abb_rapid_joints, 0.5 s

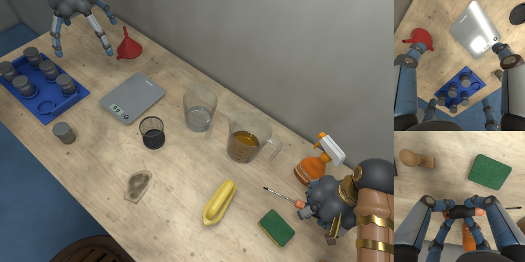R joints 59 69 -82 85 66 -96 -32, 735 -460 81, 2 -3 -100, 57 82 -1, 39, tips 0 -28 178, 31 -1 178, -1 30 178, -29 1 179. L joints 65 85 -80 99 87 -100 123, 676 439 246, 0 0 -100, 0 -100 0, 195, tips 0 110 179, 110 0 179, 0 -110 179, -110 0 179. Torso joints 413. Camera 358 -271 823, 41 30 -86, 64 -77 4
T_ROB_R: MoveAbsJ [59.2,69.2,-81.6,85.4,66.5,-95.6,-31.8], vmax, fine, tool0;
T_ROB_R: g_MoveTo 38.9;
T_ROB_R: Set_thumb [0.0,-28.2,177.8];
T_ROB_R: Set_index [30.6,-0.7,178.5];
T_ROB_R: Set_middle [-0.6,30.3,178.5];
T_ROB_R: Set_ring [-29.2,1.0,178.7];
T_ROB_L: MoveAbsJ [64.8,85.2,-80.4,98.8,86.6,-100.2,123.2], vmax, fine, tool0;
T_ROB_L: g_MoveTo 195.4;
T_ROB_L: Set_thumb [0.0,109.8,178.8];
T_ROB_L: Set_index [109.8,0.0,178.8];
T_ROB_L: Set_middle [0.0,-109.8,178.8];
T_ROB_L: Set_ring [-109.8,0.0,178.8];
Set_torso [413.2];

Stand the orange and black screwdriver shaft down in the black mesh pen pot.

T_ROB_R: MoveAbsJ [55.3,80.7,-87.2,101.1,69.2,-100.6,-12.9], vmax, fine, tool0;
T_ROB_R: g_MoveTo 24.1;
T_ROB_R: Set_thumb [0.0,-8.1,167.4];
T_ROB_R: Set_index [-0.4,2.3,161.5];
T_ROB_R: Set_middle [0.1,-1.3,160.6];
T_ROB_R: Set_ring [0.8,-2.0,160.7];
T_ROB_L: MoveAbsJ [64.8,85.3,-80.3,98.7,86.6,-100.2,123.2], vmax, fine, tool0;
Set_torso [412.3];
